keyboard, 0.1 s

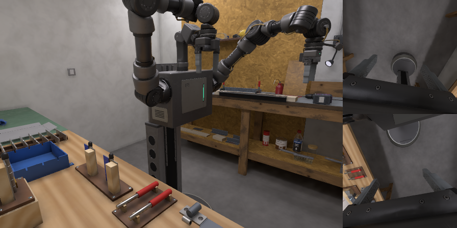R 149 29 839, 0 100 0, 69 0 72, 110. L 604 88 879, 0 100 0, -69 0 -72, 110. Base. Camera 406, -1 25 97, 100 3 0

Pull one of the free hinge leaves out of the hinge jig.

B 0 0 -0.7
